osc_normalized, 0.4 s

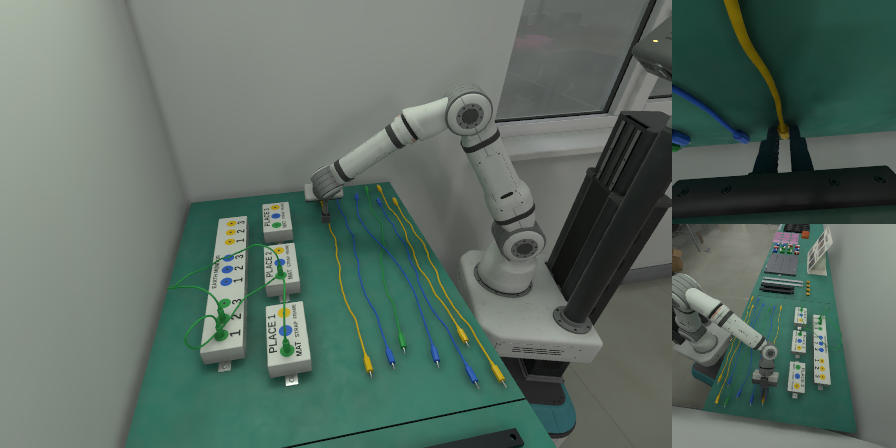R 627 -153 817, 20 -71 -67, 96 27 0, 12. Base. Camera 471 822 1424, 9 -81 -59, -99 -10 -1

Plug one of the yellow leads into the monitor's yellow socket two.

[0.037, 0.035, 0.275, 0.071, -0.031, -0.055, 1.00, 0.000, 0.000, 0.000]
